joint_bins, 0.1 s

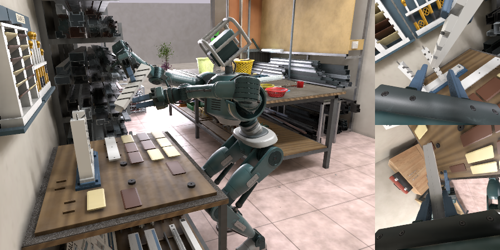R joints 104 7 -60 48 -61 91 69, 523 63 364, -13 74 -66, -30 -66 -68, 23. L joints 126 55 -116 130 -156 50 -125, 530 136 284, 93 -31 -18, -35 -71 -61, 45. Torso joints 181. Base. Camera 704 1266 532, -31 -90 -30, -94 34 -3

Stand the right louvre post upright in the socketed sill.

127 128 128 127 128 127 128 23 128 128 128 128 126 127 127 104 128 128 128 128
